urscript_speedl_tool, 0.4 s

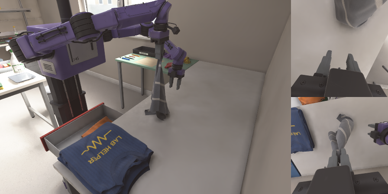R 70 236 811, 0 100 0, 56 0 83, 10. L 194 481 962, -3 100 -4, -81 0 58, 41. Base. Camera 1416, 0 50 86, 100 0 0

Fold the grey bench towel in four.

speedl(in_tool([0.013, -0.024, -0.030, 0.00, 0.00, -0.29]), a=5) # right
rq_move(248) # right
speedl(in_tool([0.053, -0.008, -0.016, -0.01, 0.55, 0.00]), a=5) # left
rq_move(144) # left
set_base([0.000, 0.000, 0.000])
